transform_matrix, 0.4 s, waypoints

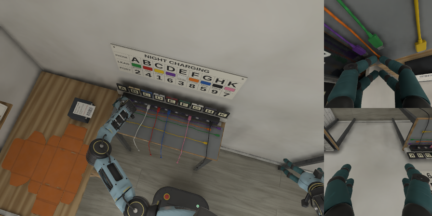R 388 -350 1230, 57 0 -82, 0 100 0, 112, tips 19 -66 131, 19 66 131, -19 66 131, -19 -66 131. L 567 536 883, 32 44 -84, -82 57 -1, 3, tips 19 10 131, 19 -9 131, -19 -6 130, -19 10 131. Base. Camera 150 156 2227, 32 9 -94, 27 -96 0
right matrix: -0.820 0.001 0.572 0.388 0.002 1.000 0.001 -0.350 -0.572 0.002 -0.820 1.230; gripper: 0.112; thumb: 0.019 -0.066 0.131; index: 0.019 0.066 0.131; middle: -0.019 0.066 0.131; ring: -0.019 -0.066 0.131
left matrix: -0.478 -0.819 0.317 0.567 -0.688 0.574 0.445 0.536 -0.546 -0.005 -0.838 0.883; gripper: 0.003; thumb: 0.019 0.010 0.131; index: 0.019 -0.009 0.131; middle: -0.019 -0.006 0.130; ring: -0.019 0.010 0.131
base: 0.000 0.000 0.000

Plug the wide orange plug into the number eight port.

right matrix: -0.821 0.001 0.571 0.391 0.001 1.000 0.001 -0.350 -0.571 0.001 -0.821 1.229
left matrix: -0.279 -0.942 0.186 0.561 -0.782 0.335 0.525 0.559 -0.557 0.001 -0.831 0.878; index: 0.019 -0.009 0.132; middle: -0.019 -0.013 0.132; ring: -0.019 0.009 0.131
